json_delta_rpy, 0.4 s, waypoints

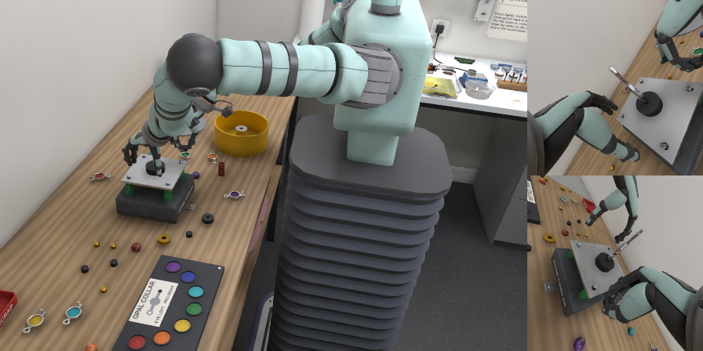R 446 10 133, -1 -1 -100, 88 48 -1, 8, tips 12 27 104, 21 48 106, 5 47 105. L 498 155 153, 0 -1 -100, -94 35 0, 70, tips 13 2 105, 20 -81 106, 6 -81 106. Base. Camera 99 1081 822, 10 -82 -57, -98 -17 7

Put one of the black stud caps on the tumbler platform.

{"right": {"position": {"x": 79.3, "y": 25.1, "z": 7.6}, "rotation": {"roll": 0.2, "pitch": -0.3, "yaw": 4.6}, "grip": 0.00, "thumb": {"thumb_x": 3.0, "thumb_y": 10.0, "thumb_z": -3.0}, "index": {"index_x": -1.5, "index_y": -6.4, "index_z": -2.2}, "middle": {"middle_x": -0.2, "middle_y": -2.5, "middle_z": -1.0}}, "left": {"position": {"x": -0.2, "y": -0.1, "z": 0.0}, "rotation": {"roll": 0.0, "pitch": 0.1, "yaw": 0.0}, "thumb": {"thumb_x": 0.1, "thumb_y": -0.1, "thumb_z": 0.0}, "index": {"index_x": -0.1, "index_y": 0.8, "index_z": -0.3}, "middle": {"middle_x": 0.0, "middle_y": -0.1, "middle_z": 0.0}}, "base": {"forward": -0.2, "left": 0.0, "turn_left": 0.0}}
